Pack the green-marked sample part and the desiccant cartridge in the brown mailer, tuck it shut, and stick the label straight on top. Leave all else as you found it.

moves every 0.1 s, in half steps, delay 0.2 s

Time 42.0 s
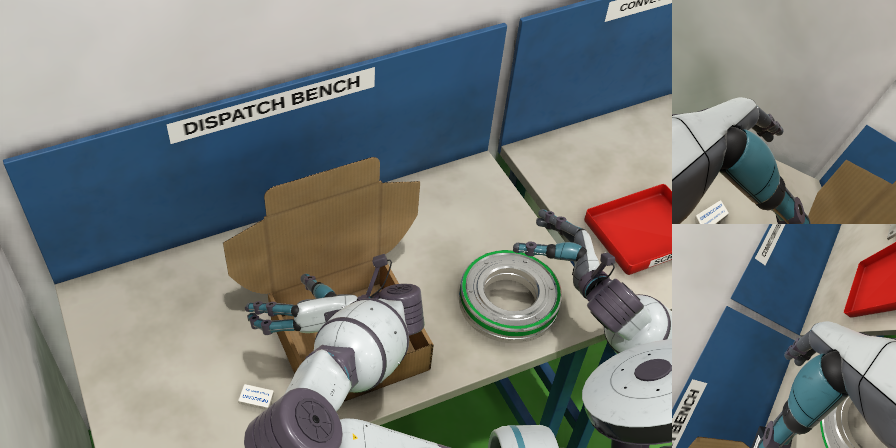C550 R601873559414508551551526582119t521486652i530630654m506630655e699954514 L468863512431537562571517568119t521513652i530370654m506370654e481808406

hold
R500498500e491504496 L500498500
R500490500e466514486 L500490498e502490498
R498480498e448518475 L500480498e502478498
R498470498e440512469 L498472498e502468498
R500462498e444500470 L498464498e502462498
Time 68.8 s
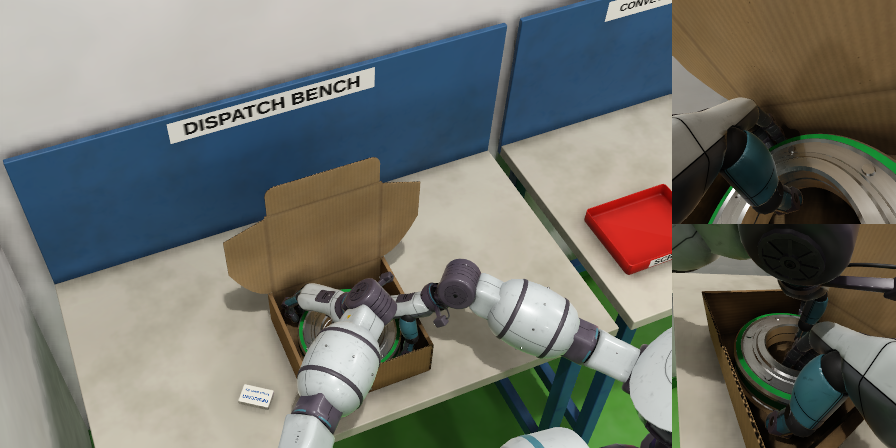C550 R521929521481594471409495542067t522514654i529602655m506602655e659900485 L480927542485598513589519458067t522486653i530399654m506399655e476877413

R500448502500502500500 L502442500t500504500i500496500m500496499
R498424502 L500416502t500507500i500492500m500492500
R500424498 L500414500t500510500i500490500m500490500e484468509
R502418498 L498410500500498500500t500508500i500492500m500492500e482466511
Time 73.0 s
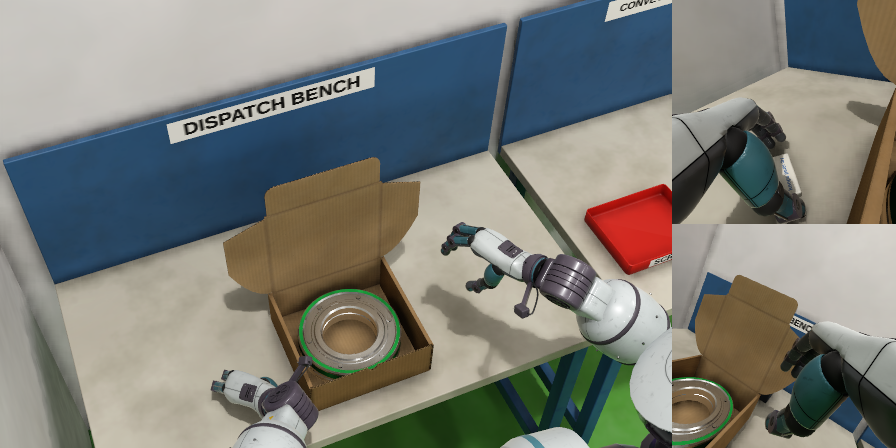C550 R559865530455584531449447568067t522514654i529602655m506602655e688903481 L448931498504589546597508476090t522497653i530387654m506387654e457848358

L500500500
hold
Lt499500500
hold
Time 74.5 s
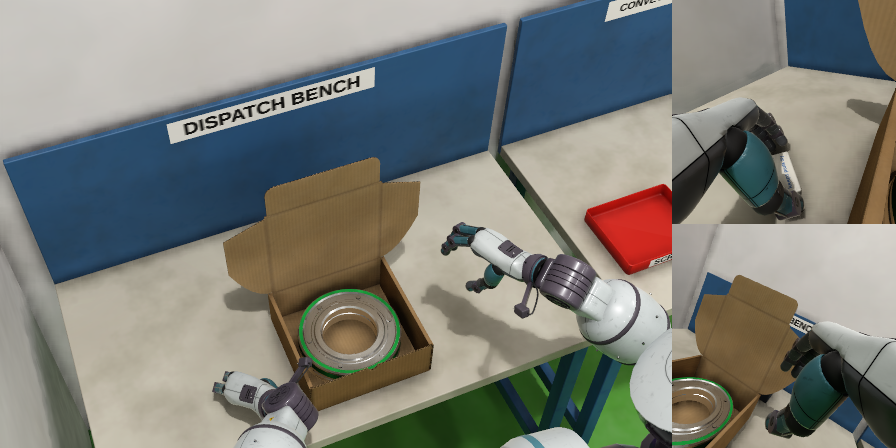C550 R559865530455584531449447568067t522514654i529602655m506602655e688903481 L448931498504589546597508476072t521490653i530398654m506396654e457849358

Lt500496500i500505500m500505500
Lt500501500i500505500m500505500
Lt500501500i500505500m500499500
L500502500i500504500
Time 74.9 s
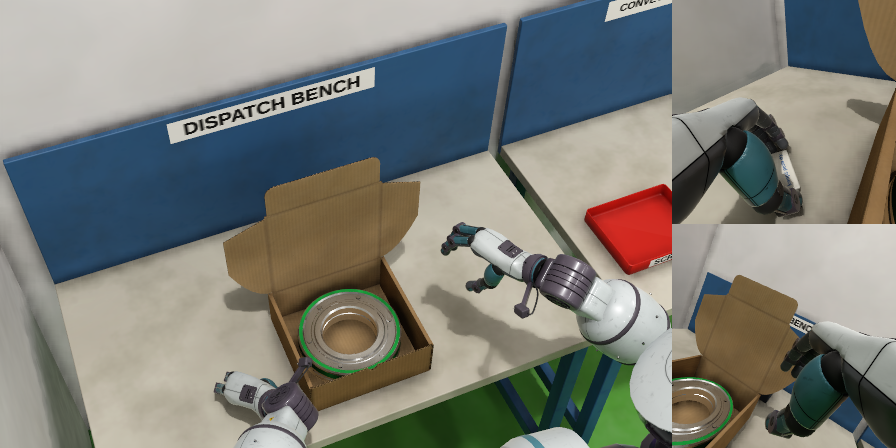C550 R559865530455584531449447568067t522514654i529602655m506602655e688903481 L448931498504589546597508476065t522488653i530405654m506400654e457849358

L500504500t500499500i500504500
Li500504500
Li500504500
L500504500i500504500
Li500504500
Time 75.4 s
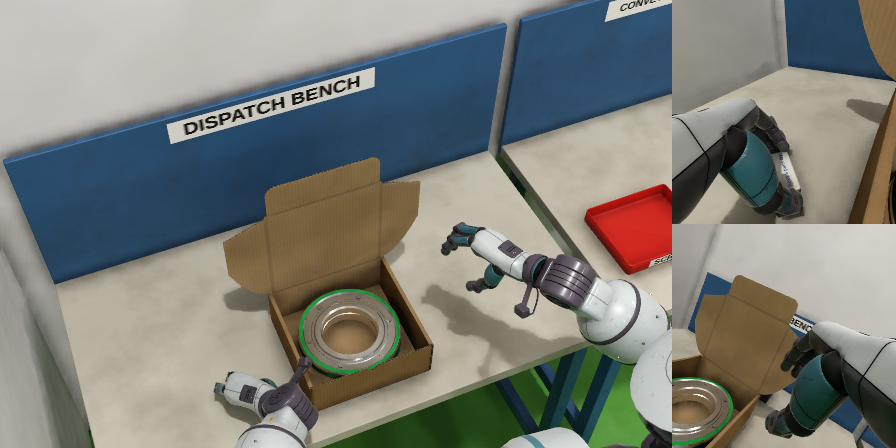C550 R559865530455584531449447568067t522514654i529602655m506602655e688903480 L448931498504589546597508476064t522489653i530411655m506399654e457849358

Lt500496500i500501500m500501500
L500502500t500490500i499504499m500503500
Lt500484499i499507498m500504499
Lt500484499i499509498m500504499
L500502500t501484499i500511498m500505499
Li500512498
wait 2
L500490500
L500470500
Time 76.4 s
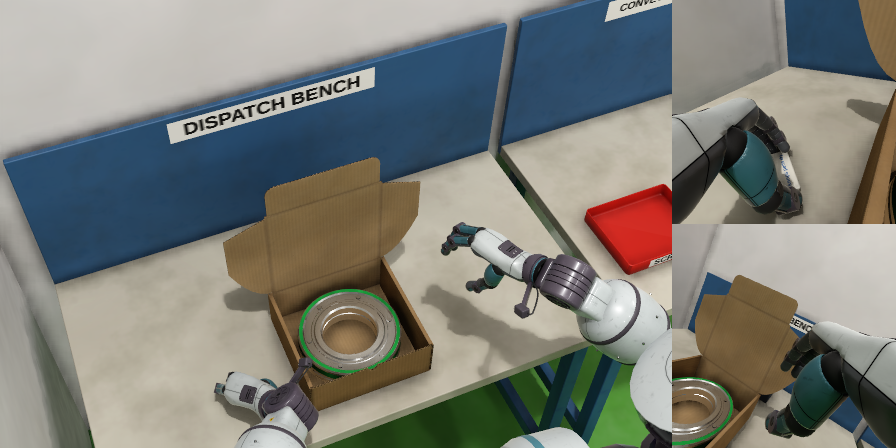C550 R559865530455584531449447568067t522514654i529602655m506602655e688903481 L448931498504589546597508476060t522486653i530410655m506401654e457849358

L500450502
L498440502
L500430500
L500416500
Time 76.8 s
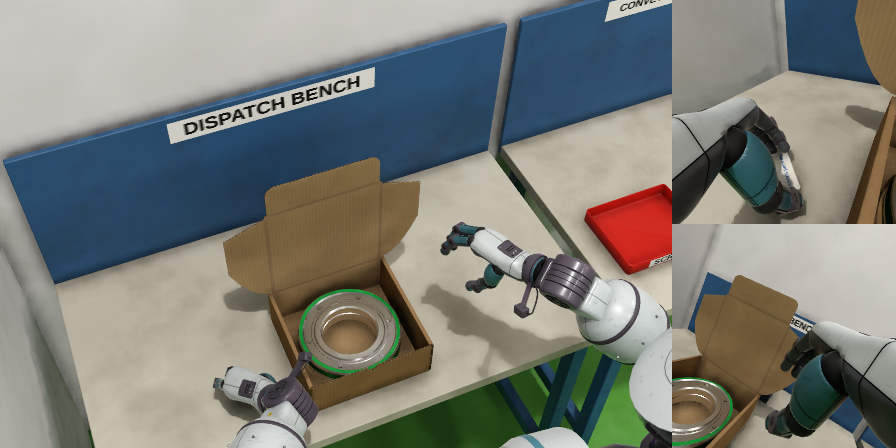C550 R559865530455584531449447568067t522514654i529602655m506602655e688903481 L448923498504589546597508476060t522486653i530410655m506401654e455844357

L500404502
L498400502
L500402500
L500402500
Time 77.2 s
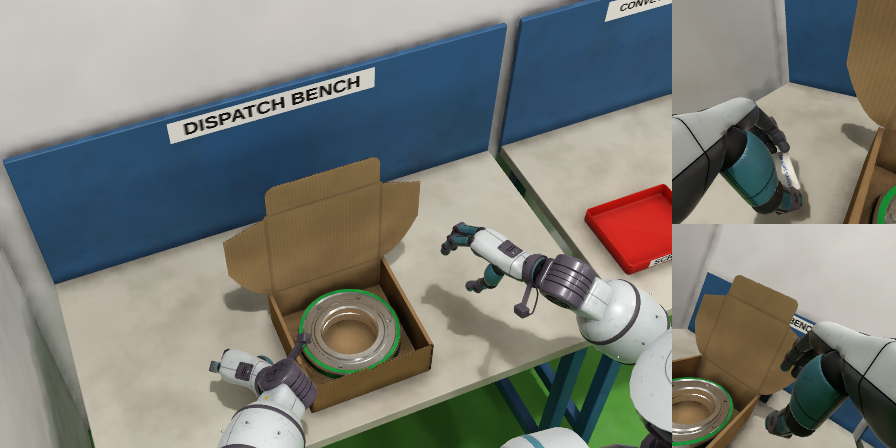C550 R559865530455584531449447568067t522514654i529602655m506602655e688903481 L448904498504588546597509476060t522486653i530410655m506401654e453832356

L500412502
L500430502
L498458500
L498480500
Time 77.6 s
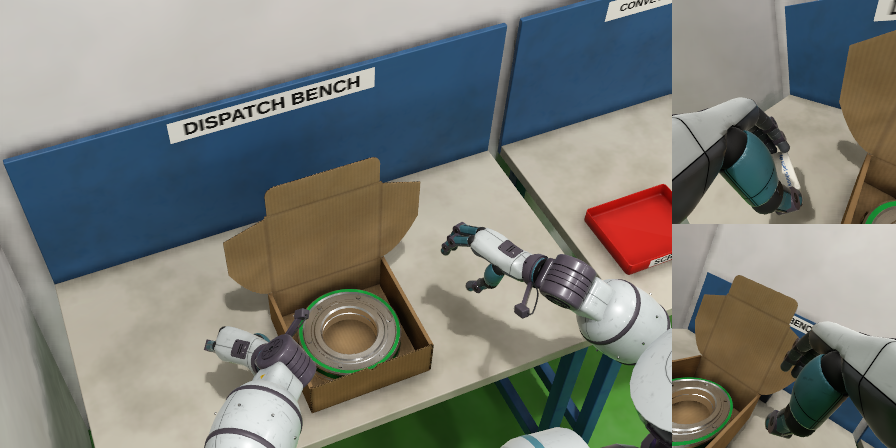C550 R559865530455584531449447568067t522514654i529602655m506602655e688903480 L448885498504589546597508476060t522486653i530410655m506401654e452822354

hold
hold
hold
B497503506
B491509521
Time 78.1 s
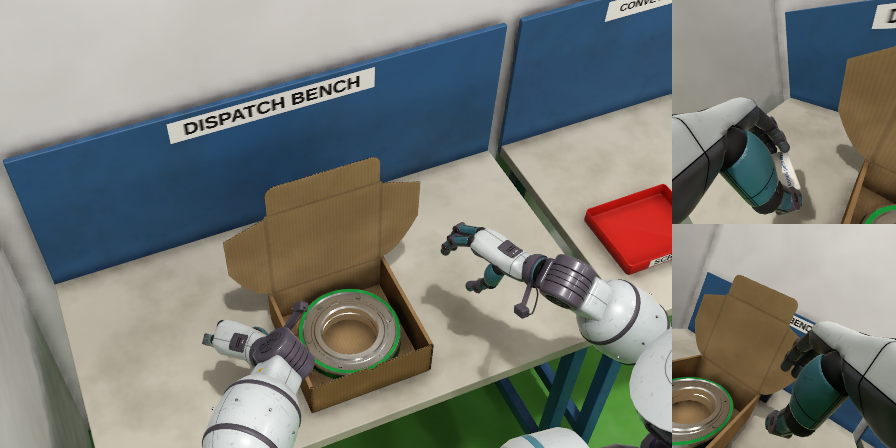C550 R559865530455584531449447568067t522514654i529602655m506602655e688903481 L448884498504589546597508476060t522486653i530410655m506401654e452821354

B483517539
B476523553
B473525557
B476522551
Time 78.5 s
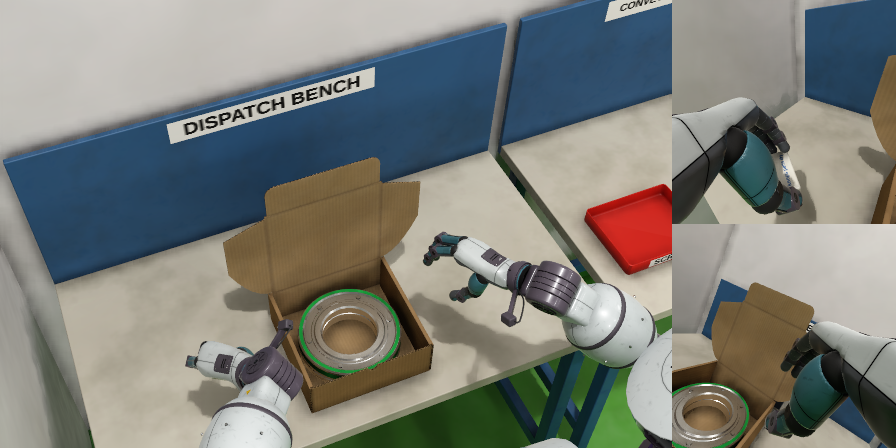C550 R538865513451584525441447561067t522514654i529602655m506602655e675903479 L431884469498589546599508487060t522486653i530410655m506401654e452821331

B483516536
B493507517
hold
hold
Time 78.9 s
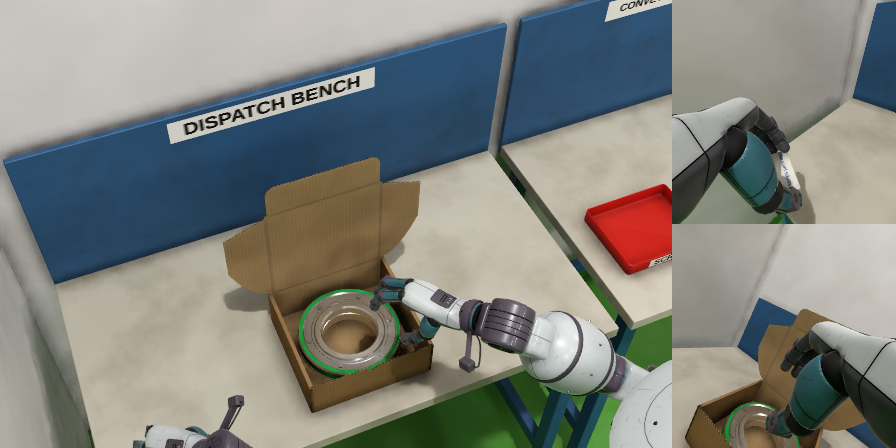C550 R522864495450584522436447555067t522514654i529602655m506602655e659903475 L420884441495588547600508496060t522486653i530410655m506401654e454820302

hold
hold
hold
hold
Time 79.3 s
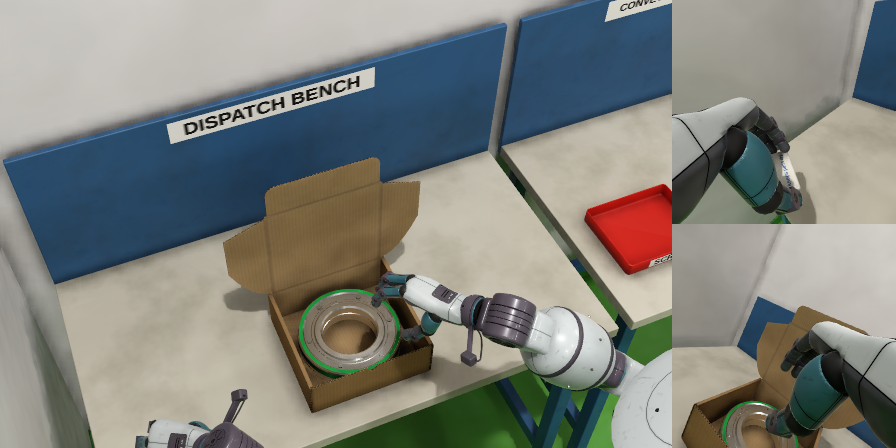C550 R524865499449584521436447556067t522514654i529602655m506602655e660903476 L421884445495589546600508496060t522486653i530410655m506401654e454821304

hold
hold
hold
hold
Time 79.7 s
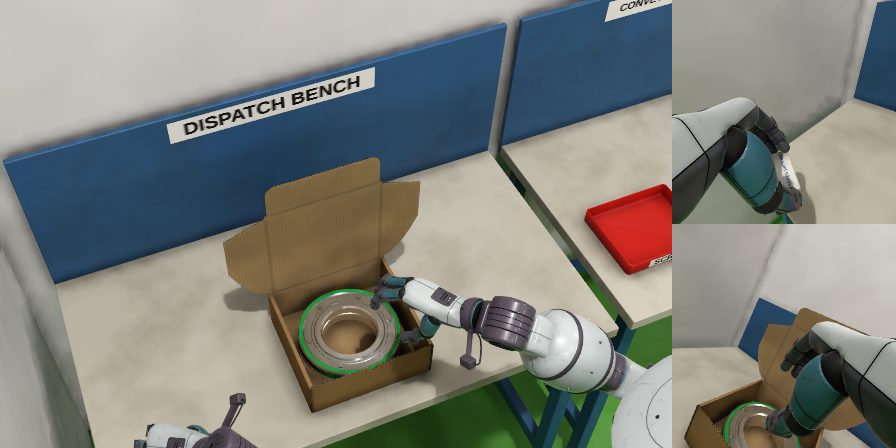C550 R524865498449584521436447556067t522514654i529602655m506602655e660903475 L421884444495589546600508496060t522486653i530410655m506401654e454821304

R494486511500504498500t500504500i501497500m500496500 L516504523500512500500
R489472528500508498500t500507500i501493500m500492500 L534508551500524500500
R483464542499510496500t500510500i500490500m500490500 L548514575500532500500
R480462545499512496500t500511500i500489500m500489500 L552516586500536500500
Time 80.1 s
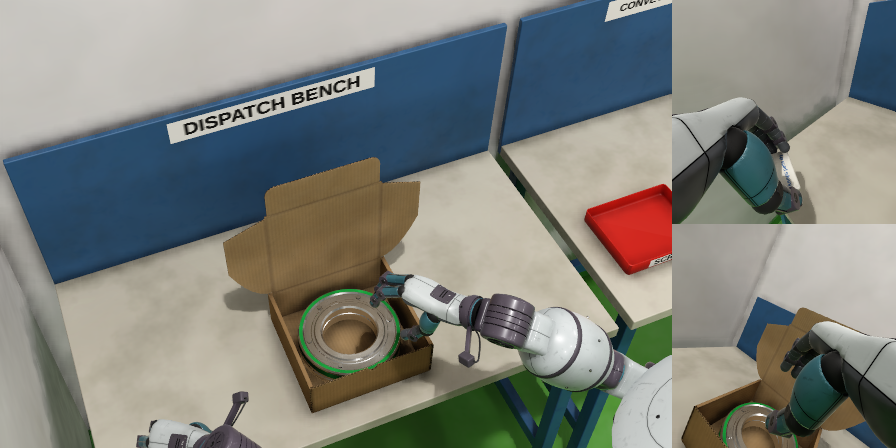C550 R522861502451584523438448558057t522519654i530597655m506596655e657902477 L426885450499589546599508485060t522486653i530410655m506401654e454826306

R479458547499514494500t500509500i500494500m500494500 L557518591500538500500
R481454547501514494500t500503500i500494500m500495500 L557514589502538500500
R481450549501514496500t500499499i500499499m500499499 L558512587502540500500
R481452551501514496500t500503499i500495499m500497499 L558514587502540498500e501556563
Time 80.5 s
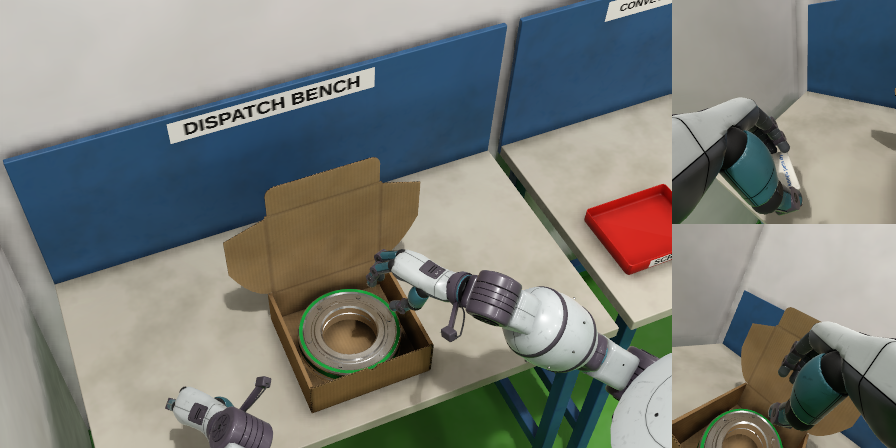C550 R519853512457586527441451564039t522528654i530588655m506588655e647895483 L438888469511589544591508459060t522486653i530410655m506401654e454844316

R479454551499514494500t500502500i500499500m500499500 L559516590502540498500e500550569
R478452553501514494500t500502500m500499500 L559514592502538500500
R479454551501514496500t500507499i500496500m500498500e456450529 L557516589502538500500
R479450551501514496500t499501500i500501500m500501500e472432542 L557514589502540498500
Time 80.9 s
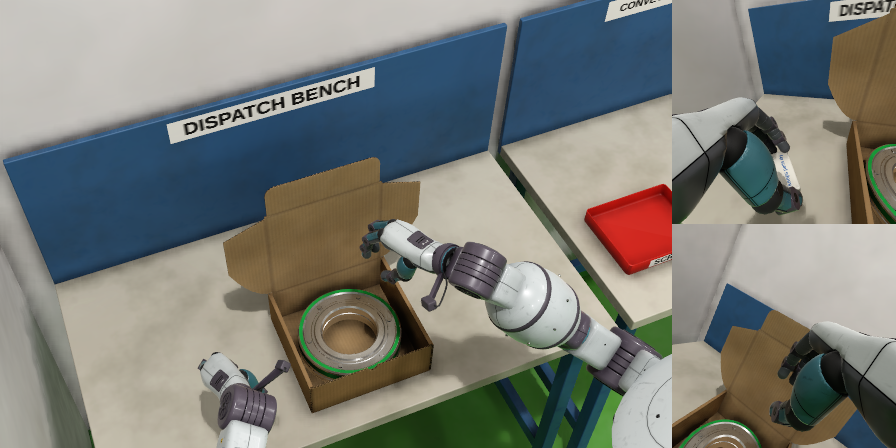C550 R515845521462588530445453569036t522529653i530586655m506586654e636886489 L450891484522589540578508438060t522486653i530410655m506401654e455856331

R481452549501514494500i500501500m500501500e481420547 L557514589502540498500
R483452552501514494500m500501500e475428538 L559516592500538500500
R481454551499514496500t500498500e472432532 L557516591500538500500
R476454553499514496500e480420535 L557516589500538500500
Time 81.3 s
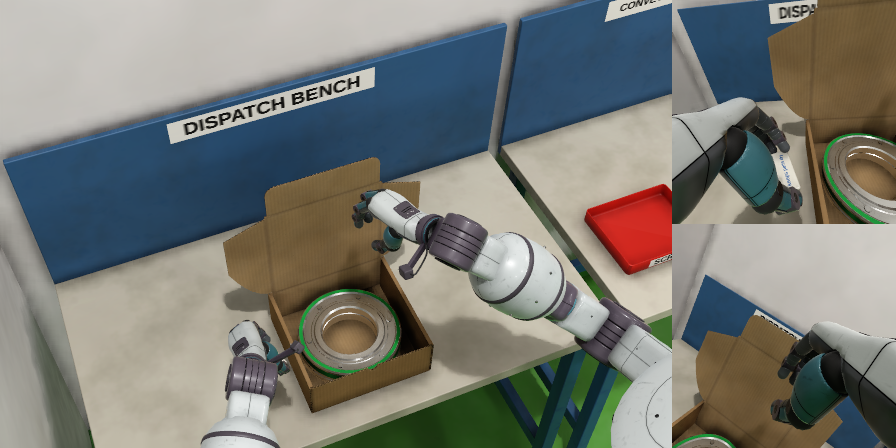C550 R512835532469589533451455574035t521531653i530586655m506587654e631872497 L463894503533589532558508419060t522486653i530410655m506401654e456863349

R478452553501514496500e478420531 L557514589502538500500
R481452551501514496500e470434519 L557514589502538500500
R481456549501512496500 L551522578500534498500
R481452551501512496500 L540526562500528498500
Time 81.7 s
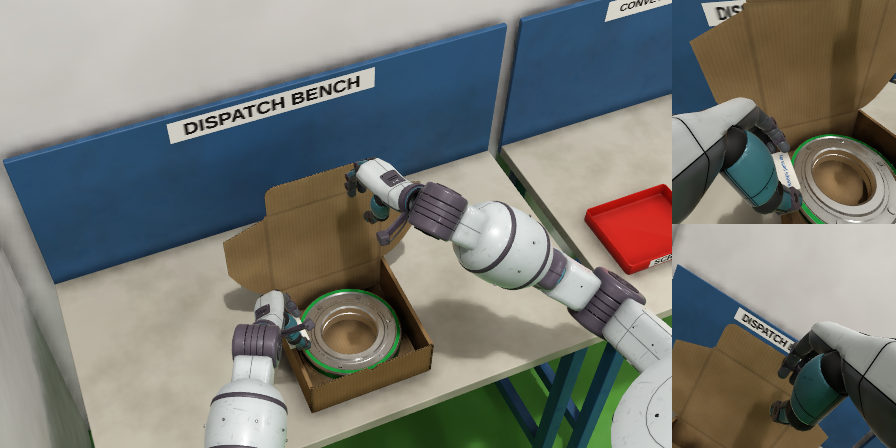C550 R507825545477591535458458580036t521530653i530586655m506586654e625856503 L477898523541589520530508405060t522486653i530410655m506401654e461867370

R481454547501512496500 L522542536
R483460540501512496500 L508556514502504500500
R484466534501510496500 L500564498
R487472526503508496500 L501554496
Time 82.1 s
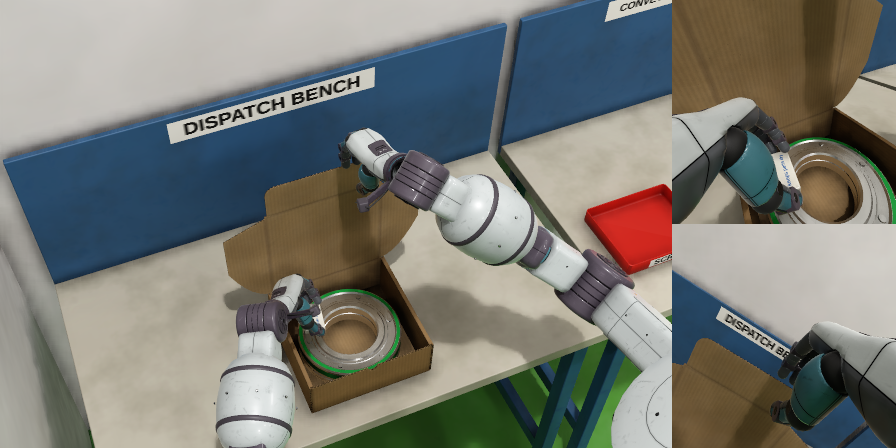C550 R504816555483591536463460584036t521530653i530586655m506586654e617845504 L481908529543589516520508402060t522486653i530410655m506401654e466871381

R493484517502506498500 L498532498
L500514500
hold
R502498500
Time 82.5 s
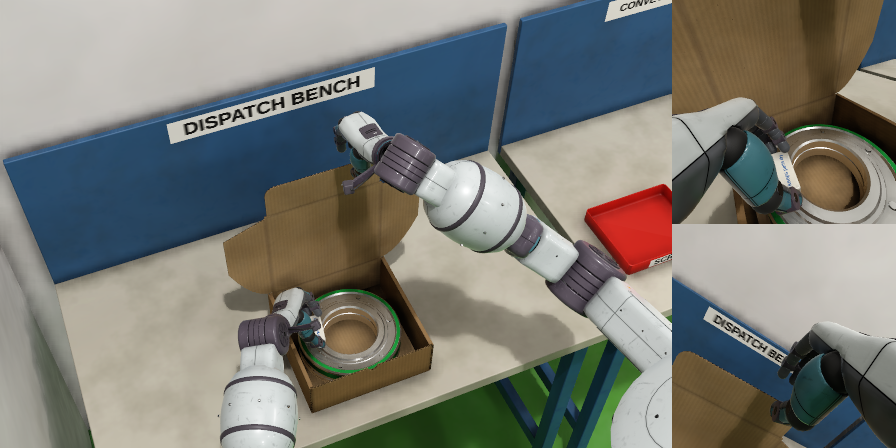C550 R502813558485591538466460585036t521530653i530586655m506586654e613841504 L481913529543589517521508403060t522486653i530410655m506401654e467874380

hold
hold
hold
R500500500
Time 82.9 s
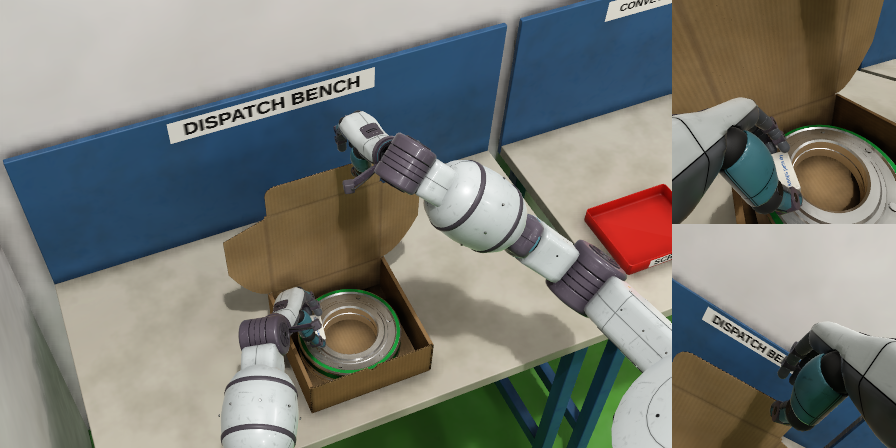C550 R502813558485591538466459585036t521530653i530586655m506586654e613841504 L481913529543589517521508403060t522486653i530410655m506401654e467874381

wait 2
L500502500
L498506502
L497510504
L497510506
L497510506
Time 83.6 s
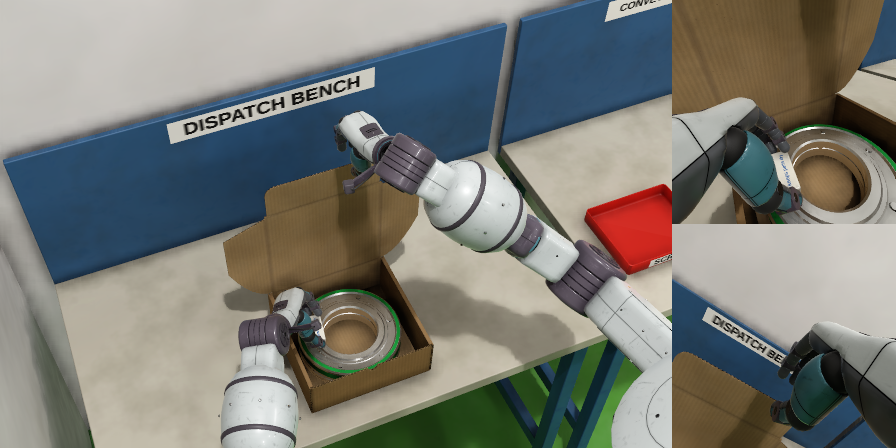C550 R503813558485591538466459585036t521530653i530586655m506586654e613841504 L481914529543589517521508403060t522486653i530410655m506401654e468875381

L498512502m500504500
L500512500
L500512500
L500512500
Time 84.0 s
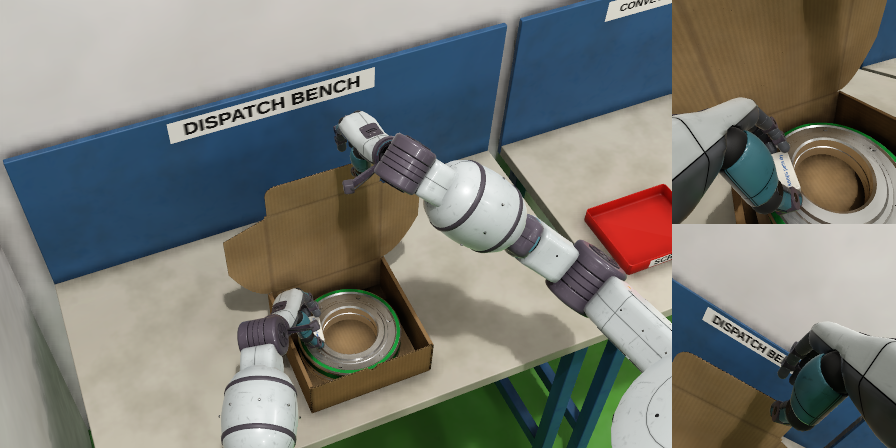C550 R503813558485591538466459585036t521530653i530586655m506586654e613841504 L480917530543589517521508403060t522486653i530410655m506401654e468876382

L500500500
hold
hold
hold
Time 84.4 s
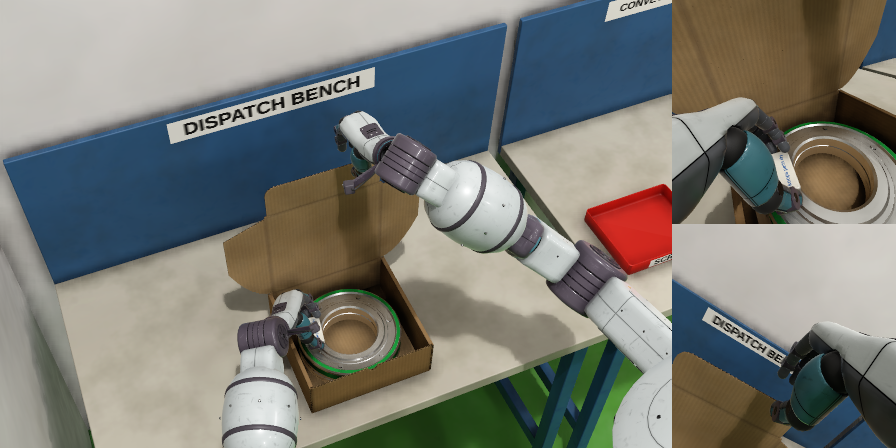C550 R503813558485591538466459585036t521530653i530586655m506586654e614841504 L481917530543589517521508403060t522486653i530410655m506401654e469876382

hold
hold
R497516508 Lt501489499i499509498m500503499
R491534515 Lt500497500i500502500m500501500
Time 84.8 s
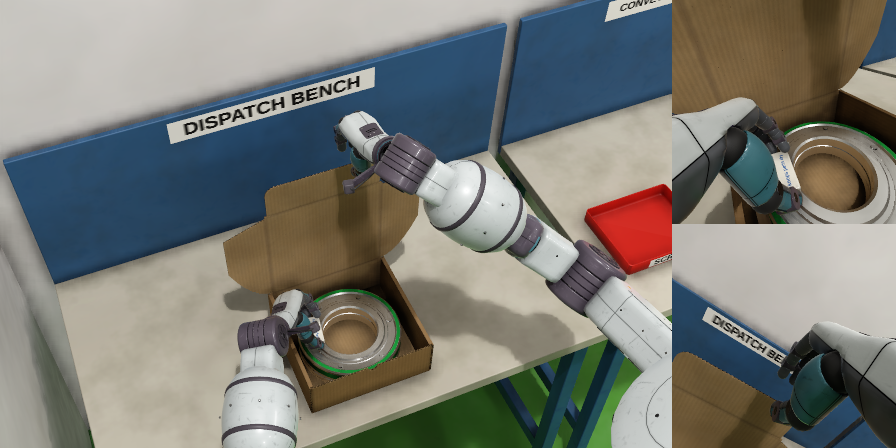C550 R503813558485591538466459585036t521530653i530586655m506586654e613841504 L480917530543589517521508403060t522486653i530410655m506401655e469876382

R490548521 Lt500501500i500499500m500499500
R490546521
R491546519 Lt500501500i500498500m500499500
R491544517 Lt500501500i500498500m500499500
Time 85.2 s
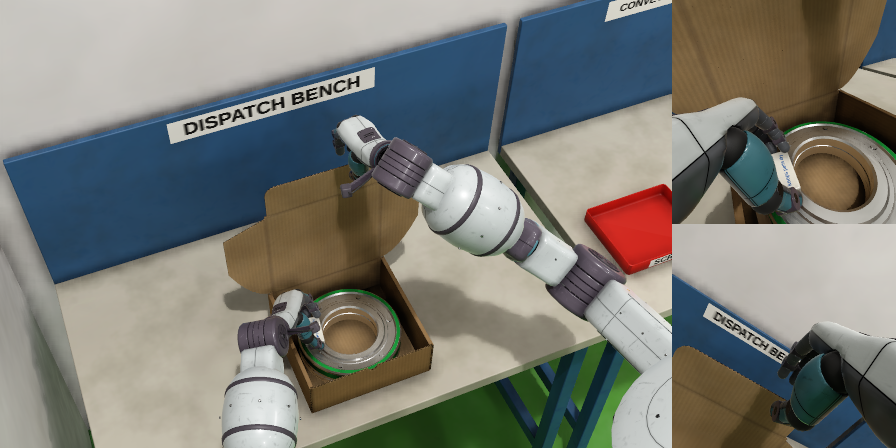C550 R501819561485591538466459585036t521530653i530586655m506586654e614845503 L480917530543589517521508403062t522488653i530410655m506400655e469876382

R491540517 Lt500503500i500495500m500496500
R491536515 Lt500506500i500489500m500492500
R494524509500498500500 Lt500508500i500481499m500491500
Lt500508500m500493500
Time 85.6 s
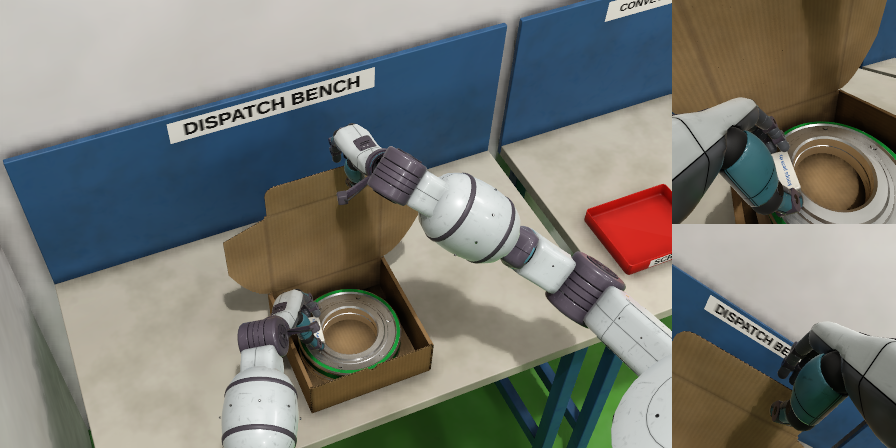C550 R499829565485591538466459585036t521530653i530586655m506586654e614849502 L480917530543589517521508403070t522490653i530404655m506396655e469876382

Lt499506500i500492500m500497500
Lt499504500
Lt500501500
hold
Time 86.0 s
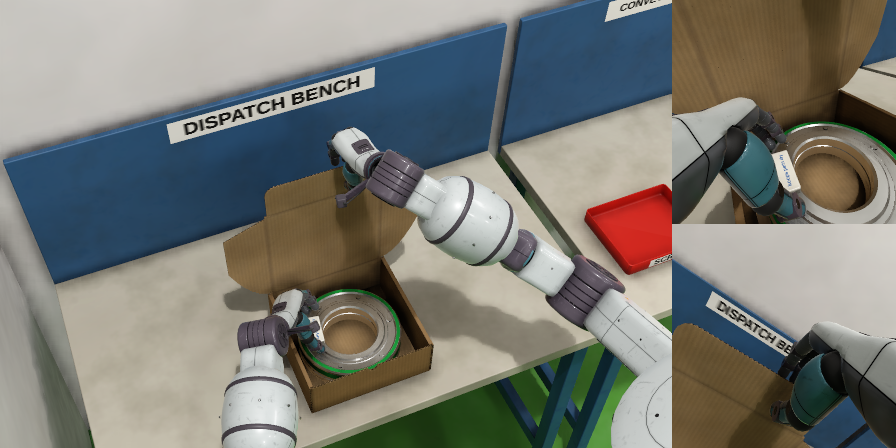C550 R499830565485591538465459584036t521530653i530586655m506586654e614849502 L480917530543589517521508403088t522498653i530389654m506389655e469876382

Rt500503500i500497500m500497500 L500490500t500499500
R500500498t500505500i500495500m500495500 L500470500t500498500
Ri500495500m500495500 L500450500
R503500496t500504500i500495500m500495500 L498442500t500498500
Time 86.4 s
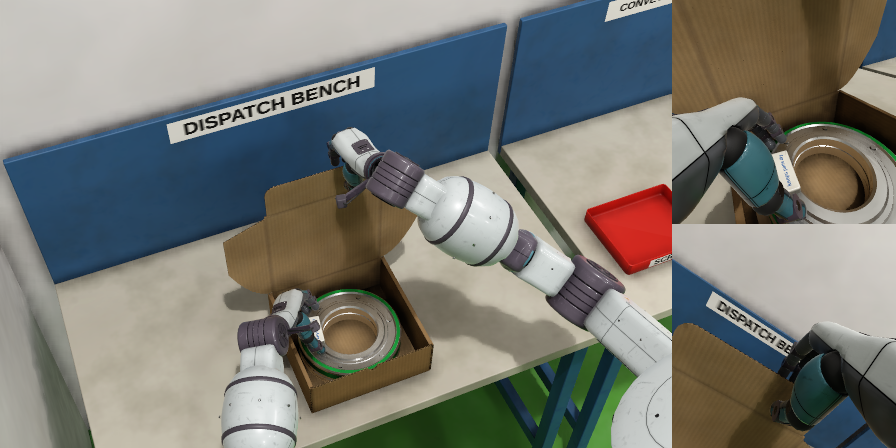C550 R499830565485591538465459584029t521533653i530583655m506583654e615849502 L481913530543589517521508403088t522498653i530390655m506389655e468875382

R503502496t500504500i500495500m500495500 L496440497500498500500t500497500
R501502496i500495500m500495500 L493440495500498498500
R501500496t500504500i500495500m500495500 L480444484501496494500
R501500496t500504500i500495500m500495500 L465454469504492487500
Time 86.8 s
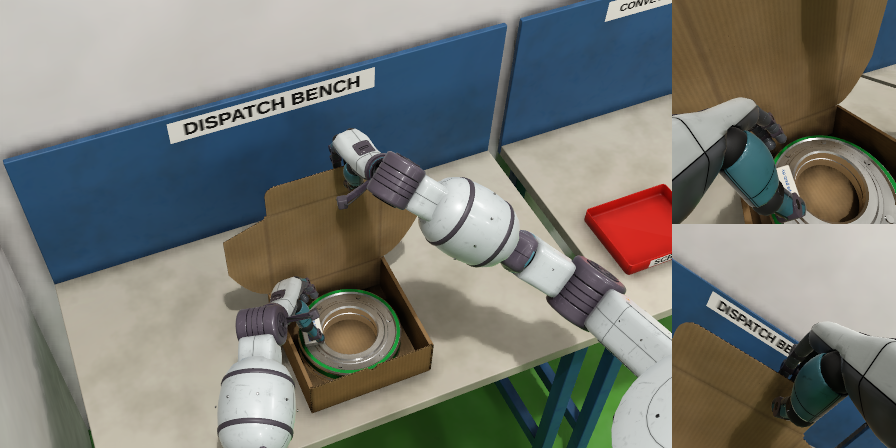C550 R499830564485591538465459584020t521537653i530577655m506578654e615850502 L480902529543589518522509403085t522495653i530390655m506389655e465871381

R501502496t500504500i500495500m500495500 L451462457507486483500
R499500494t500504500i500494500m500495500 L443464455507484481500e482492442
R501498494t500504500i500494500m500495500 L440464463508486479500e485490449
R503500496t500504500i500494500m500495500e506496503 L437466468508486479500
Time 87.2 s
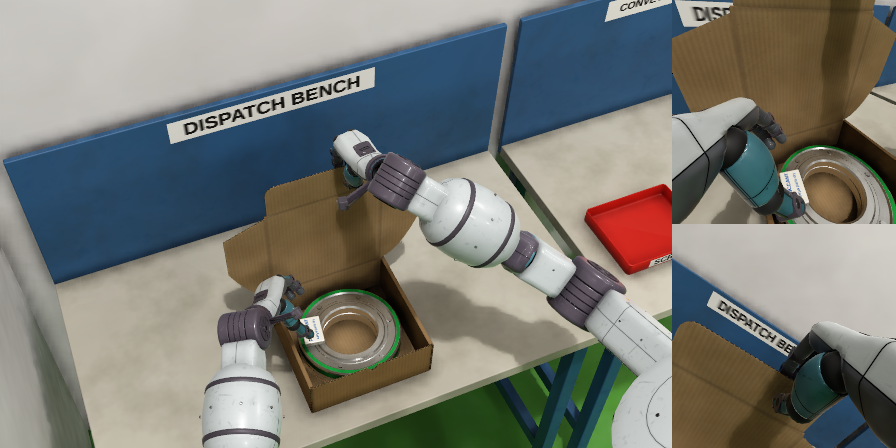C550 R499830563485591538465459584010t522541653i530571655m506572655e615850502 L471893522550583525531510405085t522495653i530390655m506389655e462869372

R505506495508500503500t500504500i500495500m500495500 L434468474508486479500
R509508485521500510500t500504500m500496500 L432466480507486481500
R512512476532500514500t500504499i500496498m500499499 L431466486507486481500
R513516474536500514500t501514495i499489495m500496497 L430466492507488481500
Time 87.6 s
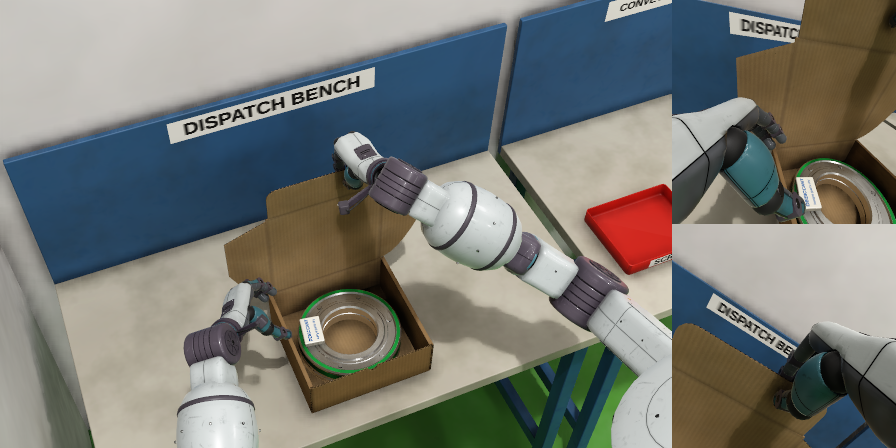C550 R500830562482588543466453581002t522544654i530567656m506567655e618853502 L458885518559573534541509409085t522495653i530390655m506389655e460867365

R510522475536500514500t502523491i499482492m501493496 L431466502507488481500
R510524479536500514500t502525490i499481492m501491496e548552492 L431466510507488481500
R509528481538500517500e546550490 L432468516507488481500
R509534483538500515500e545552486 L433466523507488481500
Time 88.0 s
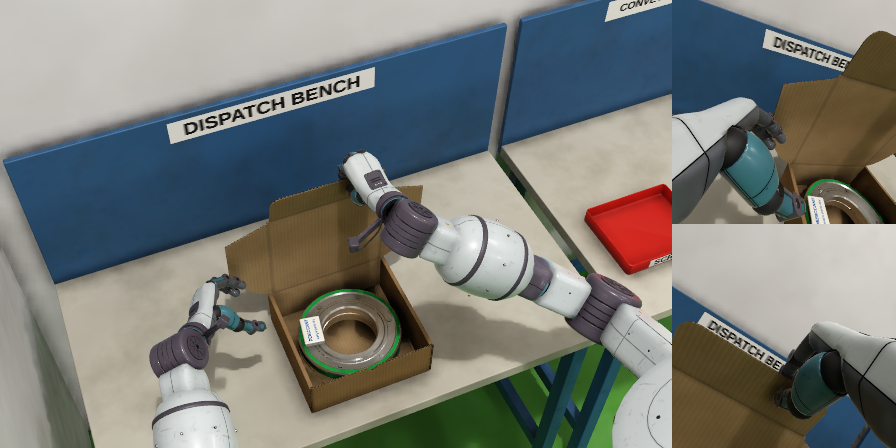C550 R502832556473570566473428564000t522547652i530566655m506566654e627864500 L442876518566561544551507414085t522495653i530390655m506389655e460867366

R507540483538500515500e542554483 L438466532505488483500
R506544487536500514500i498481492m500491495 L444466543505488483500
R504548491536500514500 L451468548505490485500
R503548494538500515500 L458470552504492487500
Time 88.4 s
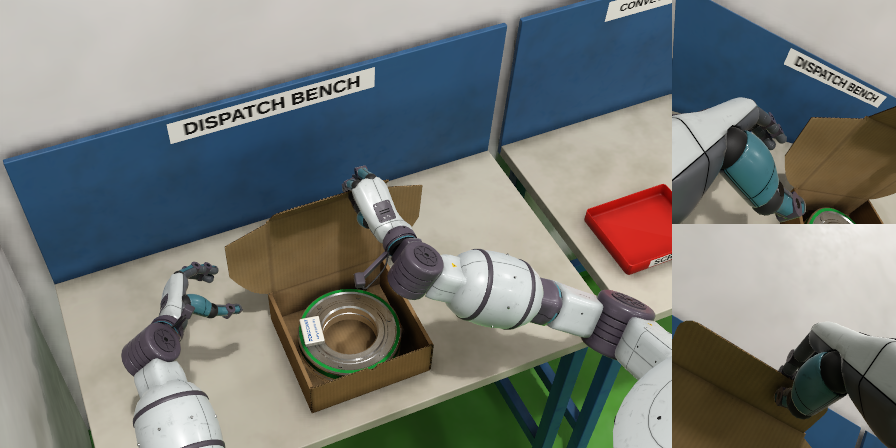C550 R504836552466547581482412544000t521549652i529566655m506567654e636873497 L430869525569550552558503419085t522495653i530390655m506389655e461865375

R505548497538500515500e526538480 L467474549504492489500
R504546499536500514500e521530483 L478478545504494491500
R502536500528500511500 L488482532501496494500
R502526502515500507500 L495490517
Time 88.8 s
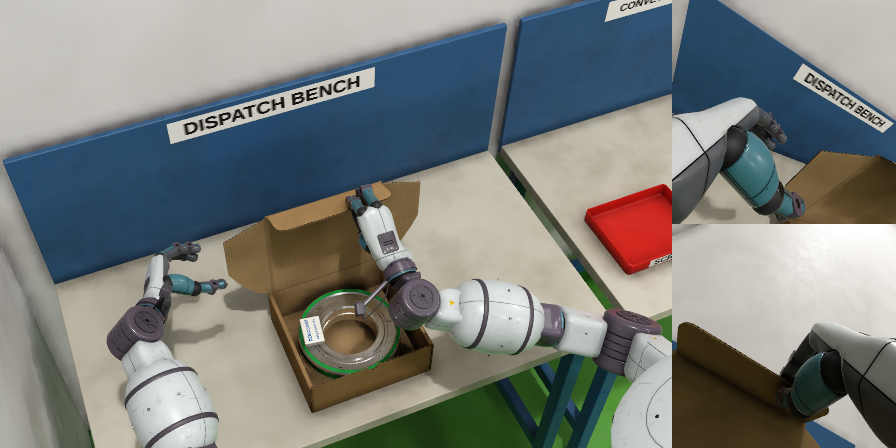C550 R504843551463521590492402520000t521548652i528565655m505566654e640881493 L424863534571543556561500421085t522495653i530390655m506389655e463862388

hold
L498502500
L498502500500498500500
hold
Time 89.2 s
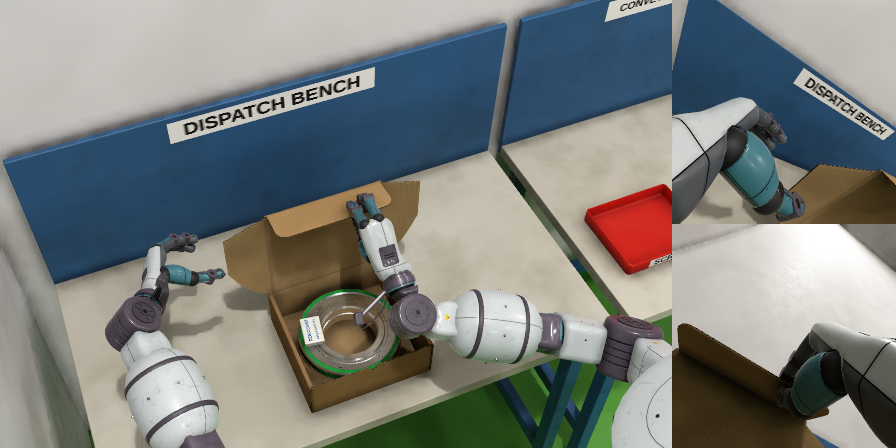C550 R504844551462517591494401515000t521548652i528565654m505566654e641883492 L424863535571543556562500421085t522495653i530390655m506389655e463860390

hold
R498504502t501511496i501490496m501496498 Lt499497500i500503500m500503500
R496504497t499500500i500499500m500499500 Lt499494500i500507500m500507500
R497508495496500497500t500499500i500501500m500501500 Lt500491500i500509500m500510500
R497514495492500497500 Lt500489500i500511500m500511500
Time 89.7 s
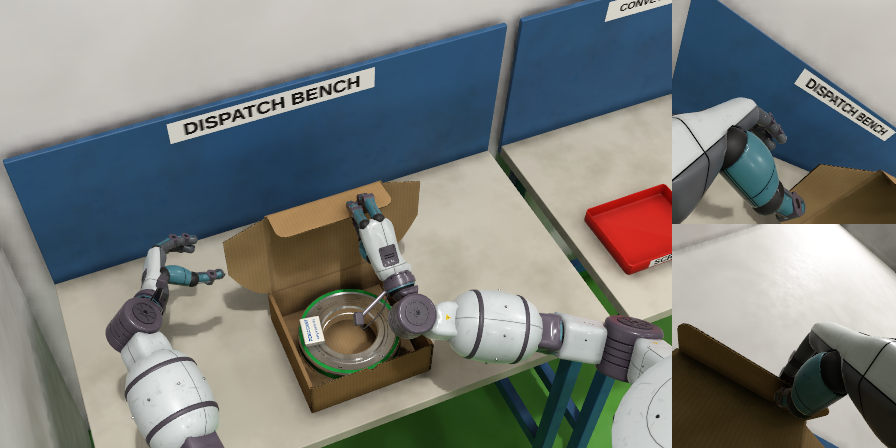C550 R504844550462517591494401515000t521547652i528565654m505566654e641883492 L424863535571543556562499422082t521493653i530391655m506391655e463861390

R498520498491500494500t501499499i500500499m500501499 Lt500490500i500511500m500511500
R498524498489500494500t500499500i500500499 Lt500490500i500511500m500511500
R498528498489500496500t500495500i499503499m500504499 Lt500491500i500511500m500511500
R498530500491500496500t500491501i500511500m500509500 Lt500491500i500506500m500505500
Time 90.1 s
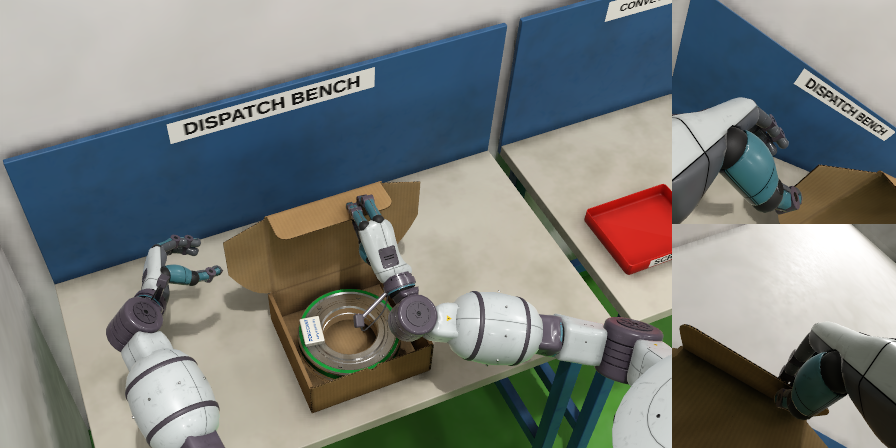C550 R505847549463523590491403521003t521546652i527570655m505570654e641884491 L424863535571543556562500422054t521480654i530406655m506406655e463860390

R498530500491500496500t500488501i501515499m501511499 Lt500492500i500505500m500505500
R498526502491500494500t500487501i502516498m501514499e502502498 Lt500495499i500505499m500503499
R498526502489500494500i503511498m502511499 Lt500500499i500502500m500502500
R497524504491500496500t501496500i503506498 Lt500499500m500501500
